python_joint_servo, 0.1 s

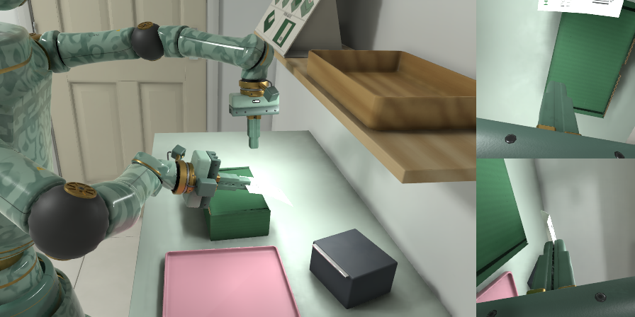R joints 89 44 -104 121 12 -80 33, 598 -130 940, 95 19 -24, 24 4 97, 0. L joints 112 -3 -106 38 145 -99 -17, 642 7 974, 2 -13 -99, -100 -7 -2, 0. Torso joints 253. Base. Camera 467 -878 1366, 14 89 -43, 99 -14 3
right.servo_j([1.551, 0.766, -1.814, 2.112, 0.212, -1.390, 0.571])
right.gripper.move(0.000)
left.servo_j([1.952, -0.058, -1.848, 0.662, 2.524, -1.732, -0.291])
left.gripper.move(0.000)
torso.move(0.253)
base.move(0.000, 0.000, 0.000)

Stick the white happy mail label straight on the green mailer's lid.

right.servo_j([1.481, 0.631, -1.765, 2.150, 0.311, -1.664, 0.637])
left.servo_j([1.952, -0.058, -1.848, 0.664, 2.523, -1.731, -0.291])
base.move(0.000, 0.000, 0.001)
